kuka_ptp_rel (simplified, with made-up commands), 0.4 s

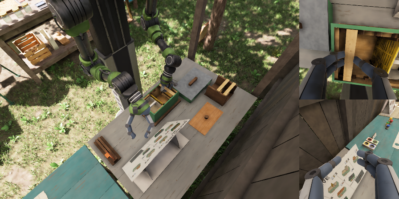R joints -1 -20 138 0 -54 114, 490 -295 406, 58 -58 -58, -70 -71 0, 37, tips 0 -28 145, 12 27 147, -12 27 147. L joints -18 -28 114 34 -74 105, 271 106 132, 1 8 -100, 5 -100 -7, 16, tips 0 17 145, 12 -16 146, -12 -16 146. Torso joints 831. Base. Camera 740 -409 1090, -43 32 -84, 68 73 -6

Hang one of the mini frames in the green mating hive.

R: GRIP(37.4)
L: PTP_REL {A1 -0.23, A2 0.13, A3 -0.16, A4 -0.03, A5 0.15, A6 0.18}
L: GRIP(21.5)
L: SET_thumb({thumb_x 0.0, thumb_y 21.5, thumb_z 7.8})
L: SET_index({index_x 0.0, index_y -20.2, index_z 7.1})
L: SET_middle({middle_x 0.0, middle_y -20.2, middle_z 7.1})
